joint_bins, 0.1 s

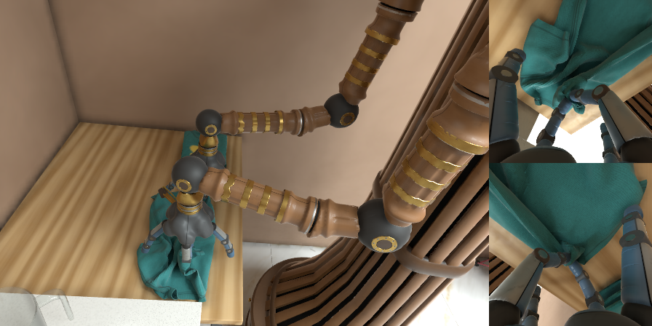R joints -25 4 7 86 1 -89 100, 543 -79 34, 0 4 -100, 13 -99 -3, 1, tips 0 -12 175, 129 0 171, 0 9 174, -116 0 177. L joints -51 -1 43 97 0 -96 105, 534 188 74, 1 0 -100, 14 -99 0, 2, tips 0 12 175, 116 0 177, 0 -10 173, -115 0 177. Torso joints 624. Camera 410 694 827, 1 -77 -63, -99 -11 12

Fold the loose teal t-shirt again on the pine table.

128 128 128 128 128 128 128 1 128 128 128 128 128 128 128 128 128 128 128 128 129 130 129 125 127 129 125 0 128 128 128 128 128 128 128 128 128 128 128 128 128
